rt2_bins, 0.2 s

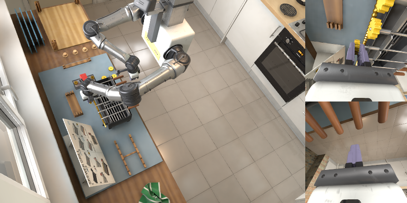R 235 58 1015, -8 5 -100, -9 -99 -4, 0. L 562 91 993, 0 0 -100, -100 1 0, 11. Base. Camera 757 857 2454, -34 -35 -87, -87 46 16

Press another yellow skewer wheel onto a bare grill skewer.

0 126 144 117 122 118 141 252 127 128 125 128 129 130 255 128 128 128
